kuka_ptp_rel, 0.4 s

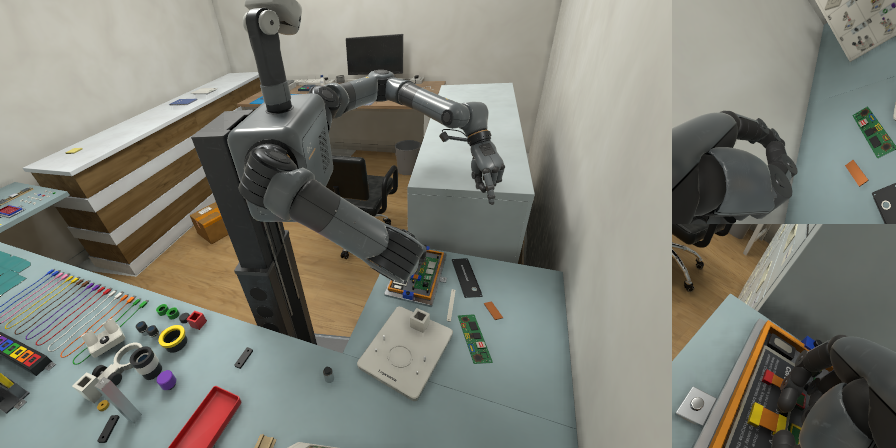R joints 61 23 -117 92 1 -25 77, 357 117 22, 0 0 -100, 35 93 0, 6, tips 17 31 108, 25 61 109, 6 44 75, -13 40 67. L joints 55 75 -59 115 96 -45 -22, 564 149 315, 8 -4 -100, -39 92 -7, 0, tips 35 -77 94, 30 -110 121, 6 -40 64, -13 -37 59. Torso joints 791. Base. Camera 386 -788 877, -24 78 -58, 97 20 -12

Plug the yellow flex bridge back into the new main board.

R: GRIP(0.0)
R: SET_thumb({thumb_x 0.3, thumb_y 1.9, thumb_z -1.0})
R: SET_index({index_x -0.9, index_y -4.2, index_z 0.6})
L: PTP_REL {A1 0.00, A2 -0.02, A3 0.01, A4 -0.05, A5 0.04, A6 -0.01, A7 -0.05}
